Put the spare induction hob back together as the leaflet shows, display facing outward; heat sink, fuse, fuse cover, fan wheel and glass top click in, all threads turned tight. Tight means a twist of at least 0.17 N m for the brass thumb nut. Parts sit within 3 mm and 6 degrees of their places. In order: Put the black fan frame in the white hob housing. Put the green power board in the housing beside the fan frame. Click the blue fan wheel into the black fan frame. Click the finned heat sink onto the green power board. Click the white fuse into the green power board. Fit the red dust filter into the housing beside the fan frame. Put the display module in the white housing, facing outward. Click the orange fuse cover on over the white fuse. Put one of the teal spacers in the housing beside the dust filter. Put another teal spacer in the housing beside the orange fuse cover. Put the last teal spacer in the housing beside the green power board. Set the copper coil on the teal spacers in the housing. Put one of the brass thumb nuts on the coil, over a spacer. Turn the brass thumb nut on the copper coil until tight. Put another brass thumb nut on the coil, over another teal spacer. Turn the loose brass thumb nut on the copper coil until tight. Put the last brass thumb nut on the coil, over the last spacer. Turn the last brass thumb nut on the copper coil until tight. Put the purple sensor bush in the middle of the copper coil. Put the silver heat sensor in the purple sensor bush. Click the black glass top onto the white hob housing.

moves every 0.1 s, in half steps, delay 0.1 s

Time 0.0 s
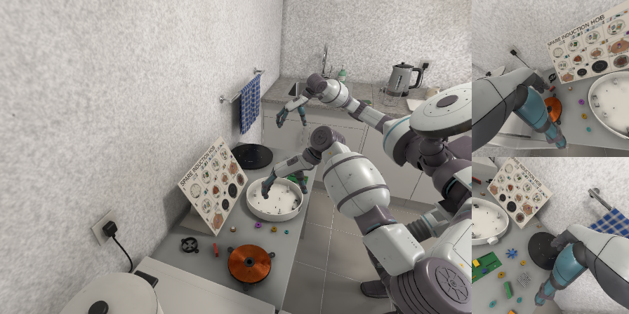C535 R575669572500600500400500499119t521486652i530630654m506630655e689674614 L538663425500600500600500500119t522514652i530370654m506370654e597644318

hold
R500498500 L500496500
R500490500e500494500 L500490500e496510506
R500480500e497484499 L502478499e493512511
R500468500e500474500 L502470499e494506513
R502462499e500466500 L500462500e496492512
R502454499e500456500 L500456500e496484514
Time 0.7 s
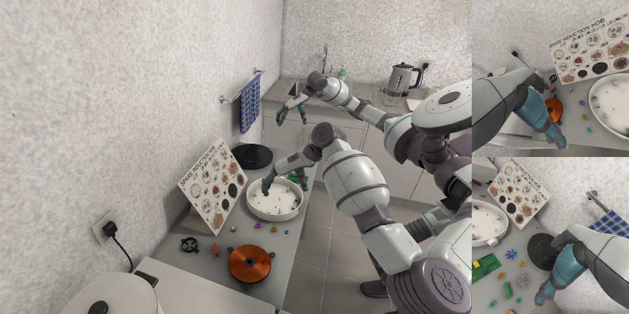C535 R574665572500600500400500499119t521486652i530630654m506630655e688670614 L538659425500600500600500500119t522514652i530370654m506370654e596645320

R500446500e501448502 L500446500e496478514
R500444500e501444502 L500444500e496476514
R500446500501500502500e503448501 L500446500e498472513
R500452500e504452501 L500452500e501470510
R500452500e503452501 L500452500499500503500e501466508
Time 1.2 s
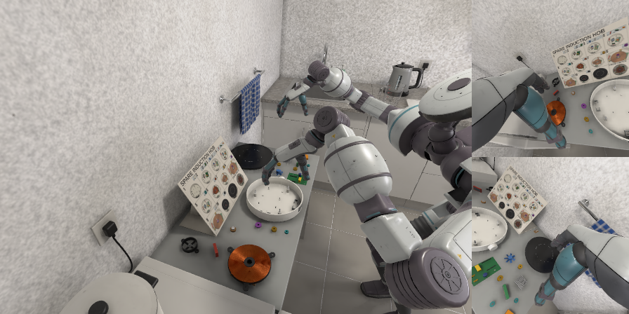C535 R575651572500600500400500499119t521486652i530630654m506630655e688657615 L538645425500600500600500500119t522514652i530370654m506370654e595639324

R500458500e500458500 L501458502e502472506
R500458500e502456499 L500458500e503470508
R500456500e504452501 L500456500e503466508
R500450500e503448501 L500452500e503464508
R500454500e503452501 L502452499e503464508
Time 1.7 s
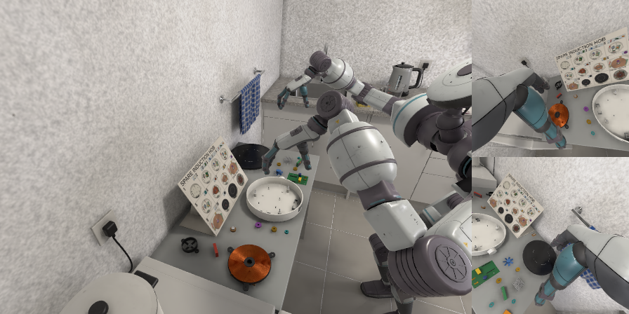C535 R575639572499600500400499499119t521486652i530630654m506630655e689645615 L538633425499600500600501500119t522514652i530370654m506370654e595631325

R500456500e504454501 L500456500e505466507
R500456500e506452500 L500456500e505464507
R500450500e506448500 L500452500e506460506
R502450499e506446500 L502448499e508456506
R502448499e509442501 L502446499e508456506
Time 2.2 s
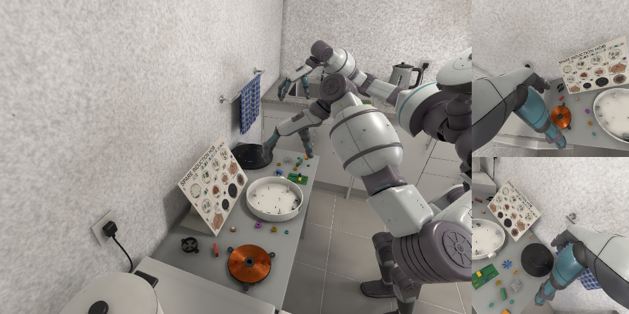C535 R575628572499600500400499499119t521486652i530630654m506630655e690632615 L538622425499600500600501500119t522514652i530370654m506370654e596621327

R502450499501500502500e511440500 L502448499e509456507
R501452502e513442500 L501454502e511458507
R500450500e513438500 L501452502501500502500e513458506
R500448500e513432502 L500450500e515456507
R502452499e518426502 L500450500e515456507
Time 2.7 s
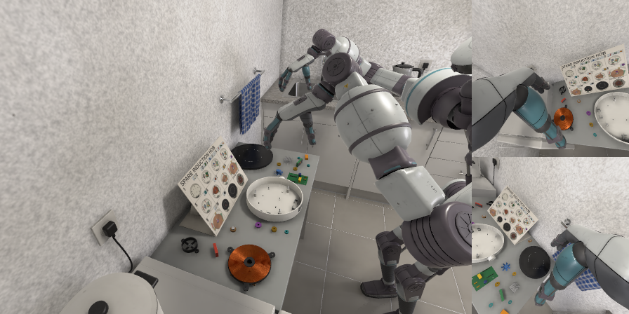C535 R575614572499600500400499499119t521486652i530630654m506630655e692616615 L539608425499600500600501500119t522514652i530370654m506370654e599610329

R502460499e520428502 L502458499e516460509
R500462500e524422502 L502462499e518464509
R498464501e528408503 L500466500500500500500e520468510
R498470501e539382501 L497472499e523470511
R500482500499500498500e545362497 L497484499499500498500e525478510
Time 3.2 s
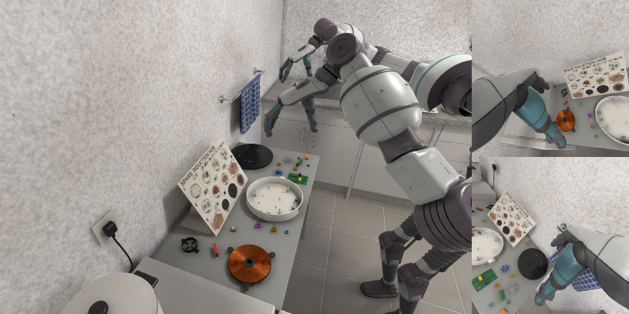C535 R575604572499600500400499499119t521486652i530630654m506630655e698594615 L539598425499600500600501500119t522514652i530370654m506370654e603600331

R500492500e534388494 L497496499e517496511
R496504499e513446495 L496510499499500498500e504514511
R494508500
R494500500498500501500
R498492501
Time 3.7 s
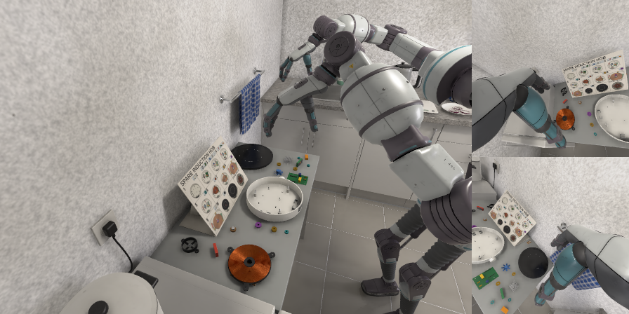C535 R575603572501600500400501499119t521486652i530630654m506630655e705571615 L538597424501600500600499500119t522514652i530370654m506370654e607600334

L504492501
hold
R502496499 B505503495
B515508486
B527515476
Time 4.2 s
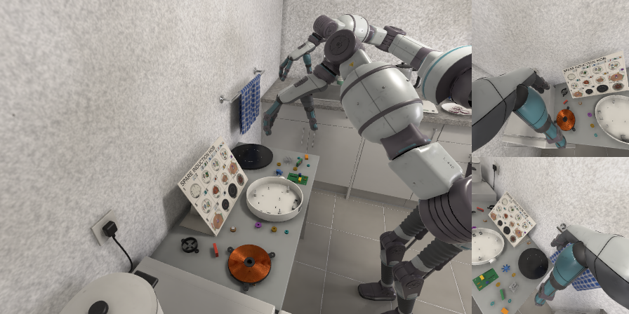C535 R575602572500600500400500500119t521486652i530630654m506630655e705571614 L538596425500600500600500500119t522514652i530370654m506370654e606599334

B538520467
B547525460
B554528453
B558530449
B560530446
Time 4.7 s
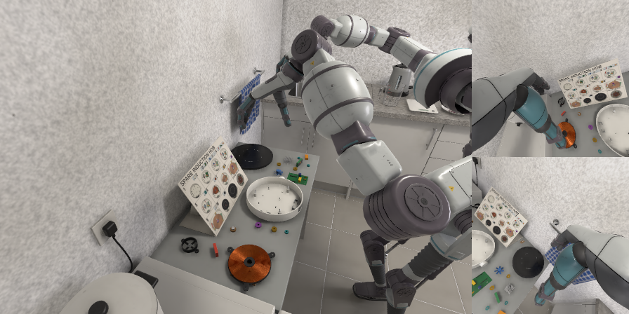C535 R571602578500600500401500512119t521486652i530630654m506630655e705572605 L516596437500600500599500487119t522514652i530370654m506370654e573599338

B561530446
B559529448
B554527453
B546524459
B538520466
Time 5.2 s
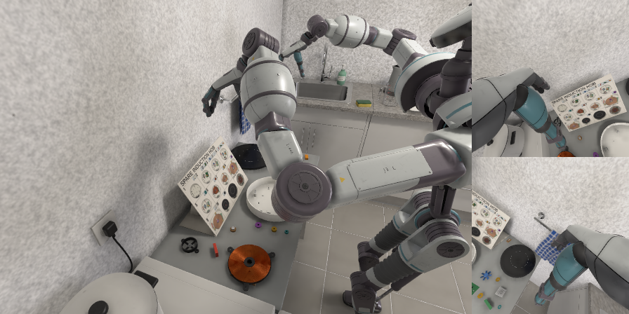C535 R567602589500600500405500530119t521486652i530630654m506630655e705572590 L487596460501600500595499469119t522514652i530370654m506370654e525599353

B528515475
B517509484
hold
hold
hold
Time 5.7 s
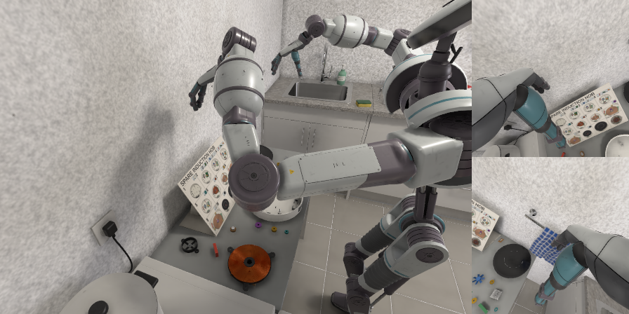C535 R566602594500600500407500538119t521486652i530630654m506630655e704572584 L476596472501600500592499461119t522514652i530370654m506370654e505599362

hold
hold
hold
hold
hold
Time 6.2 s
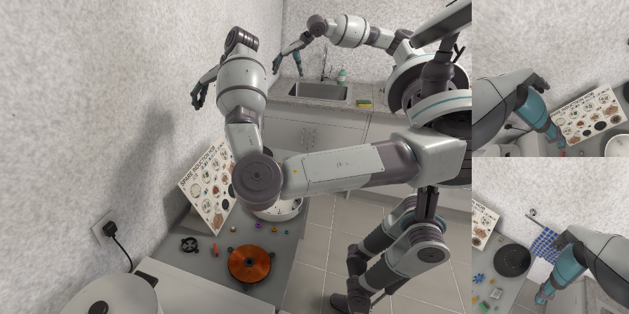C535 R567602594500600500407500538119t521486652i530630654m506630655e704572584 L477596472500600500592500462119t522514652i530370654m506370654e506599362

hold
hold
hold
E510512
E531536
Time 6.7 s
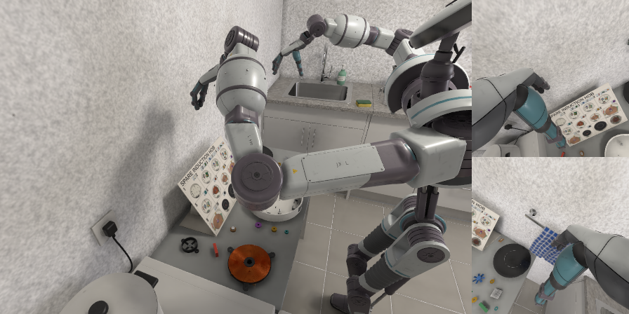C535 R568602594500600500407500538119t521486652i530630654m506630655e704572584 L478596472500600500592500462119t522514652i530370654m506370654e506599362

E554561
E565573
E556563
hold
hold
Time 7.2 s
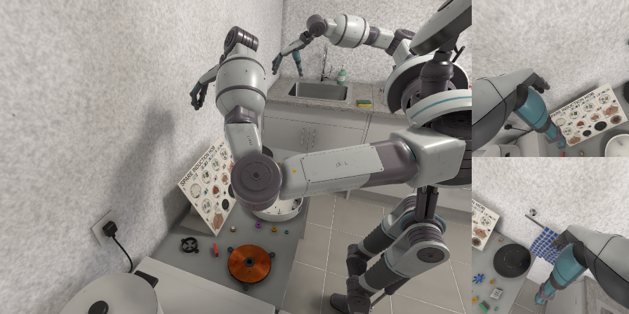C535 R567602594500600500407500538119t521486652i530630654m506630655e704572584 L477596472500600500592500462119t522514652i530370654m506370654e506599362

hold
hold
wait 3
Lm500501500
Li498500500m500518500
Li495500500m501556481
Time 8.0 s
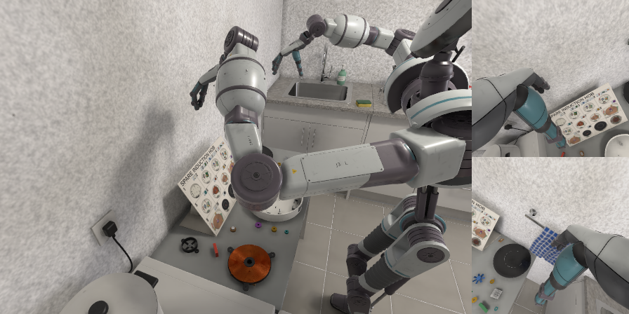C535 R567602594500600500407500538119t521486652i530630654m506630655e704572584 L477596472500600500592500462119t522514652i530370654m506370654e506599362

Li493500499m502565457
Li494500499m502548444
Lm502520460
hold
hold
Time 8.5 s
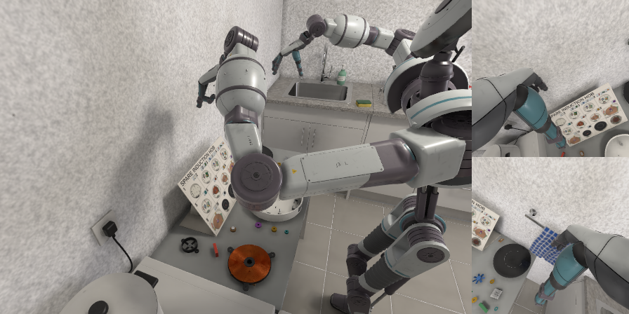C535 R567602594500600500407500538119t521486652i530630654m506630655e704572584 L477596472500600500592500462086t522514652i522371653m508444598e506599362

hold
hold
L492514488500504500500t500497501i500511502
L481532474500510500500t500494501i500514502
L468556455500516500500t500491501i500514501
L458570444500520500500t500490500i500506500
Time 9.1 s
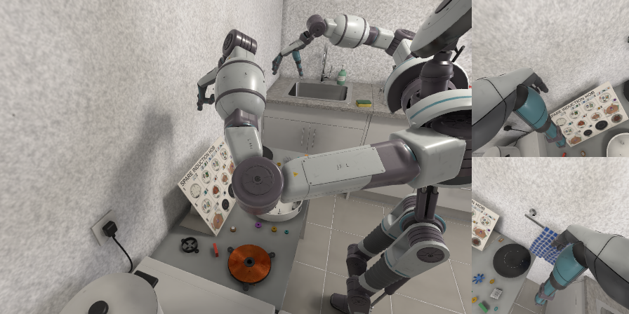C535 R567602594500600500407500538119t521486652i530630654m506630655e704572584 L476598471500600500592500460080t522512652i522378654m508446594e507601358

L456582439500522500500t500490500i500506500
L457586441502524499500t500489500i500505500
L461590445502524499500t500494500
L464592446500524500500t500495500e533538425
L468594446500522500500t500496500i500505500m500500499
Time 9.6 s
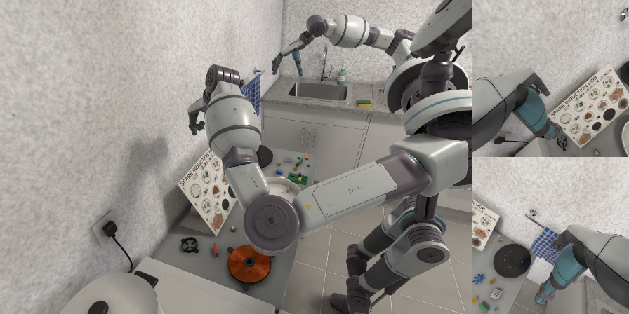C535 R567602594500600500407500538119t521486652i530630654m506630655e704572584 L465619455500600500581500442056t522495653i522391654m508446594e513614339

L472594445500520500500t500498500i499500500
L477596442502520499500i500499500
L481592440502520499500
L485590434500518500500t499500500
L488590433500516500500
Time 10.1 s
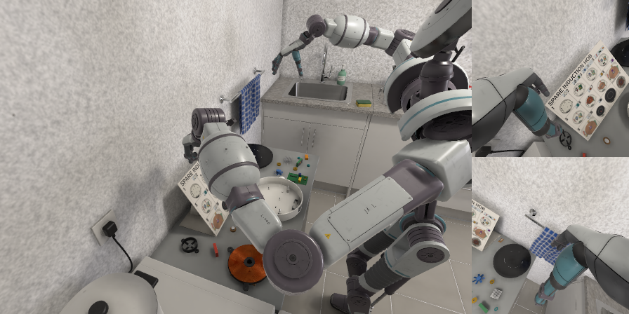C535 R567602594500600500407500538119t521486652i530630654m506630655e704572584 L459641443500600500570500428053t522492653i521392654m508446593e522623322

L489588430500516500500
L487586431502516499500e538508445
L483586431502518499500
L478590435500520500500
L474594444500522500500
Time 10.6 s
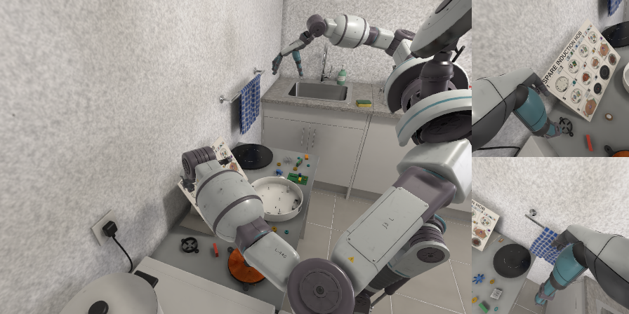C535 R567602594500600500407500538119t521486652i530630654m506630655e704572584 L455666423500600500557500418053t521492653i522392654m508446593e532626308

L467596454500524500500
L461598468500528500500
L454600482500530500500
L449600500500532500500
L446596512498534501500
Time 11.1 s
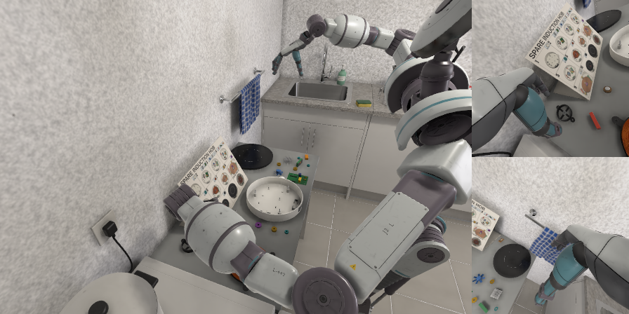C535 R567602594500600500407500538119t521486652i530630654m506630655e704572584 L446691413500600500536500407053t521492653i522392654m508446593e534634310

L448584522498532501500
L455570526498526501500
L468550522498518501500
L481532516498512501500
L489514505499506503500
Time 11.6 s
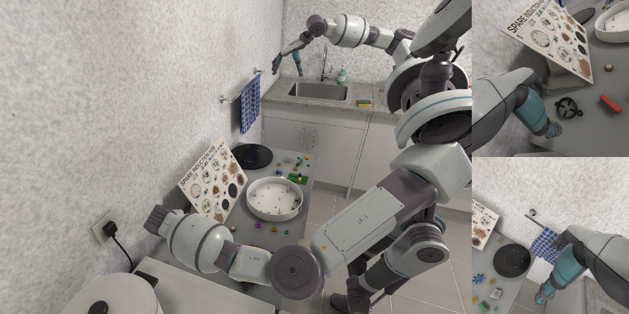C535 R567602594500600500407500538119t521486652i530630654m506630655e704571584 L434711418501600500512500401053t521492653i522392654m508446593e527643332

hold
hold
hold
hold
hold
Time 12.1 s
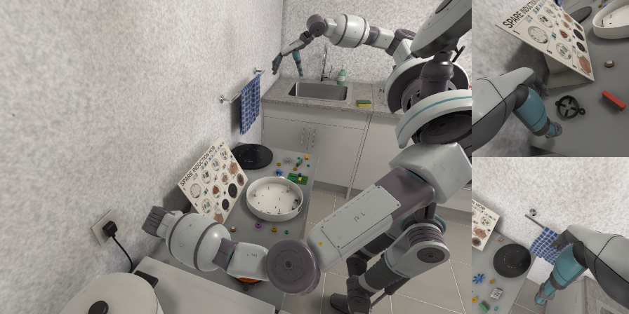C535 R567602594500600500407500538119t521486652i530630654m506630655e704572584 L433713418500600500509500400053t521492653i522392654m508446593e526643335

hold
hold
L514506507e502498490
L526514514
L534524517
L534528517
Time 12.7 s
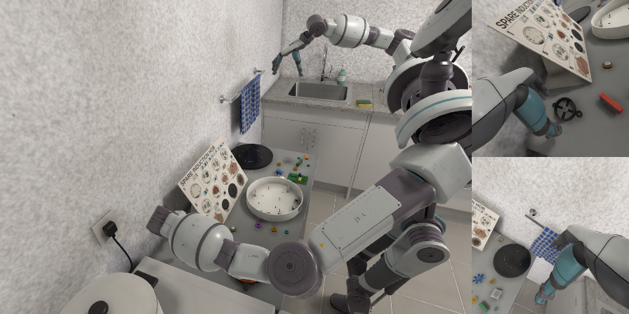C535 R567602594500600500407500538119t521486652i530630654m506630655e704572584 L436715420500600500509500400053t521492653i522392654m508446593e527643333

L523534511
L511540506
L503540501
L501536502
L500526500
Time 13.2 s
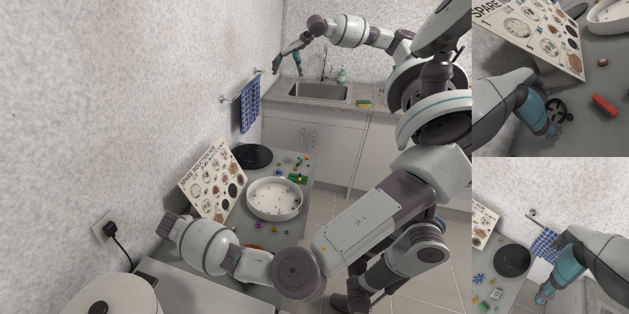C535 R567602594500600500407500538119t521486652i530630654m506630655e704572584 L441724422500600500509500400053t521492653i522392654m508446593e529648333

L500518500
hold
hold
hold
Lt500498500i500503500
Lt500495500i500506500
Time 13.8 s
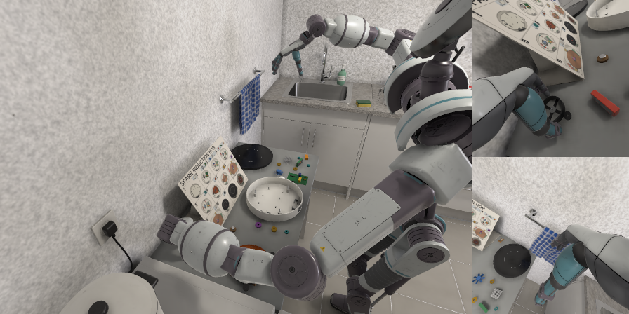C535 R567602594500600500407500538119t521486652i530630654m506630655e704572584 L441727422500600500509500400053t521492653i522392654m508446593e530649335

Lt500495500i500506500
Lt500495500i500506500
Lt500495500i500505500
Li500505500
Lt500498500i500503500
Lt501491500i501510500m500500497
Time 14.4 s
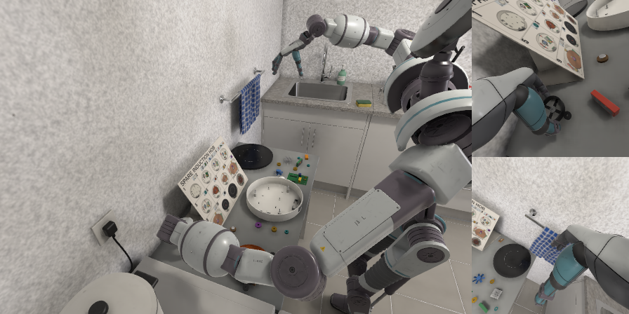C535 R567602594500600500407500538119t521486652i530630654m506630655e704572584 L441727422500600500509500400042t521486653i522400654m508446593e530649335

Lt501483498i502517498m500501496
Lt501481498i502518498m500500496
Lt501479497i502520497m500500496
Lm500500496
Lm500500496
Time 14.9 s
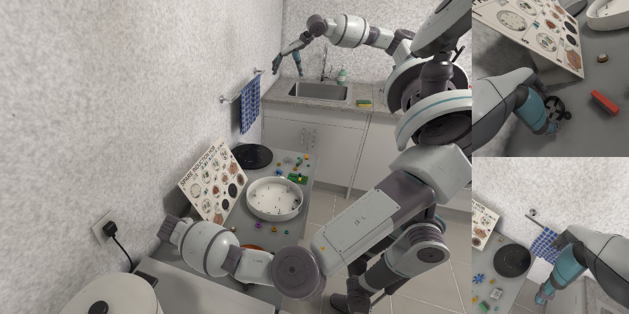C535 R567602594500600500407500538119t521486652i530630654m506630655e704572584 L441727422500600500509500400040t521484653i521402655m508446587e530649335

Lt501480498m500500496
hold
Lm500500496
L500496500
L500492500
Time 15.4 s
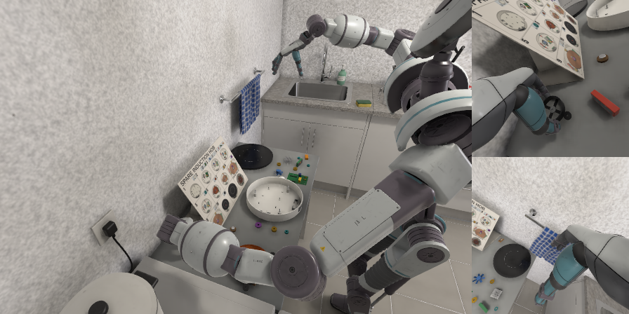C535 R567602594500600500407500538119t521486652i530630654m506630655e704572584 L441727422500600500509500400040t521484653i521402655m508446581e530649335

L500486500m500498499
L500480500
L500468500
L504456498
L515452495e500478467
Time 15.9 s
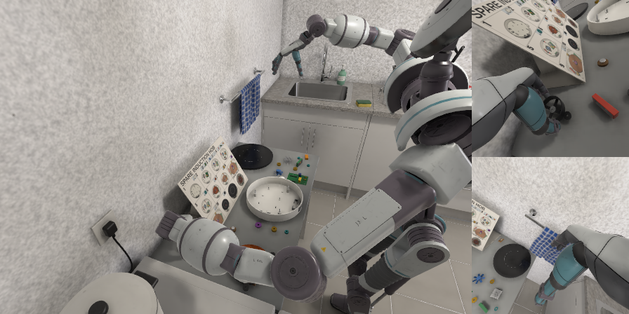C535 R567602594500600500407500538119t521486652i530630654m506630655e704572584 L441722422500600500509500400041t521484653i521402655m508444579e529648333

L531454490
L557458480500498500500
L582460473
L602464472502496499500
L606464481501494497500
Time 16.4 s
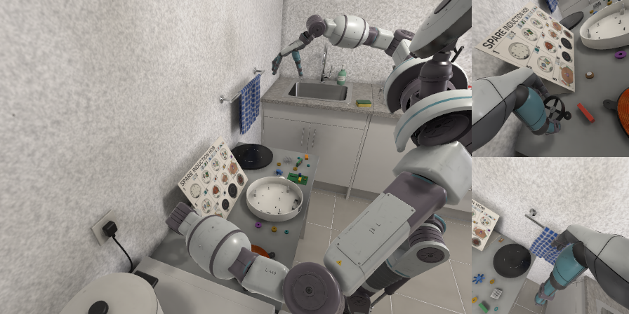C535 R567602594500600500407500538119t521486652i530630654m506630655e704572584 L454711417499600499510500401041t521484653i521402655m508444579e534643318

L603474498501492497500e538474429
L594482518501492497500
L583494541501492497500
L571502562501492497500
L561508584502492499500
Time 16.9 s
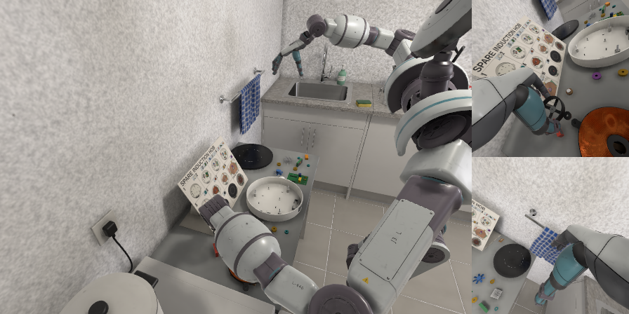C535 R567602594500600500407500538119t521486652i530630654m506630655e704572584 L478706421500600500518500402041t521484653i521402655m508444579e543638302

L553510599500490500500
L547508606500490500500
L546506607500492500500
L549500605500492500500
L557494603500492500500e486538569
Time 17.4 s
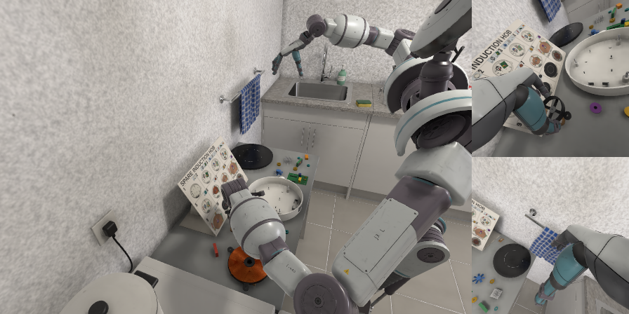C535 R567602594500600500407500538119t521486652i530630654m506630655e704572584 L492708447501600500526499403041t521484653i521402655m508444579e540648314

L568488594501492502500e491534562
L579484584501492502500e497536554
L592488569502492499500e506540546
L598492558500492500500
L591500543501492502500
